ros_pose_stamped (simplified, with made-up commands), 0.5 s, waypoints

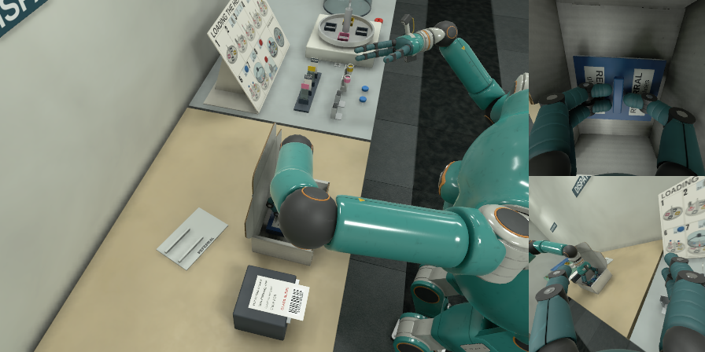R 465 -308 238, 63 77 -7, 68 -59 -44, 126, tips 0 -75 146, 12 74 147, -12 74 147. L 481 154 21, -2 4 -100, 98 21 -2, 14, tips 0 17 129, 12 -14 131, -12 -14 131. Base. Camera 230 767 925, 32 -58 -75, -88 -48 0
right_pose: {position: {x: 0.4649, y: -0.3077, z: 0.2377}, orientation: {x: -0.713, y: -0.158, z: -0.536, w: 0.424}}
right_gripper: {position: 0.1261}
right_thumb: {thumb_x: 0.0000, thumb_y: -0.0749, thumb_z: 0.1456}
right_index: {index_x: 0.0115, index_y: 0.0736, index_z: 0.1467}
right_middle: {middle_x: -0.0115, middle_y: 0.0736, middle_z: 0.1467}
left_pose: {position: {x: 0.4808, y: 0.1542, z: 0.0210}, orientation: {x: -0.629, y: -0.777, z: -0.007, w: 0.021}}
left_gripper: {position: 0.0136}
left_thumb: {thumb_x: 0.0000, thumb_y: 0.0170, thumb_z: 0.1291}
left_index: {index_x: 0.0115, index_y: -0.0138, index_z: 0.1310}
left_middle: {middle_x: -0.0115, middle_y: -0.0136, middle_z: 0.1306}
base: {forward: 0.0000, left: 0.0000, turn_left: 0.000}

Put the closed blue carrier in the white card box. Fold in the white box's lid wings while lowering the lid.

right_pose: {position: {x: 0.4648, y: -0.3077, z: 0.2378}, orientation: {x: -0.713, y: -0.158, z: -0.536, w: 0.424}}
right_thumb: {thumb_x: 0.0000, thumb_y: -0.0709, thumb_z: 0.1456}
right_index: {index_x: 0.0115, index_y: 0.0696, index_z: 0.1467}
right_middle: {middle_x: -0.0115, middle_y: 0.0696, middle_z: 0.1467}
left_pose: {position: {x: 0.4807, y: 0.1542, z: 0.0234}, orientation: {x: -0.629, y: -0.777, z: -0.007, w: 0.021}}
left_gripper: {position: 0.0202}
left_thumb: {thumb_x: 0.0000, thumb_y: 0.0190, thumb_z: 0.1291}
left_index: {index_x: 0.0115, index_y: -0.0186, index_z: 0.1310}
left_middle: {middle_x: -0.0115, middle_y: -0.0185, middle_z: 0.1305}
